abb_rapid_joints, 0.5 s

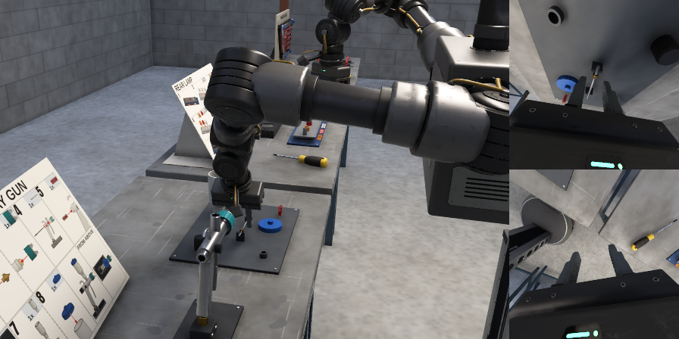R joints 136 61 -121 132 -84 23 110, 379 -390 247, 0 1 -100, 73 -68 -1, 52. L joints 99 5 -127 92 -29 8 -88, 526 -31 49, 2 -42 -91, 100 4 0, 30. Torso joints 739. Base. Camera 222 1080 624, 22 -91 -36, -97 -25 2
T_ROB_R: MoveAbsJ [136.5,60.6,-120.8,132.0,-83.7,23.4,109.9], vmax, fine, tool0;
T_ROB_R: g_MoveTo 52.0;
T_ROB_L: MoveAbsJ [99.4,5.4,-126.9,91.9,-28.7,8.2,-88.0], vmax, fine, tool0;
T_ROB_L: g_MoveTo 29.6;
Set_torso [738.6];
Set_base [0.0,0.0,0.0];

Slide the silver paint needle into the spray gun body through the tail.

T_ROB_R: MoveAbsJ [136.5,60.6,-120.7,132.1,-83.7,23.4,109.9], vmax, fine, tool0;
T_ROB_L: MoveAbsJ [95.9,3.2,-127.8,87.8,-27.8,7.9,-89.8], vmax, fine, tool0;
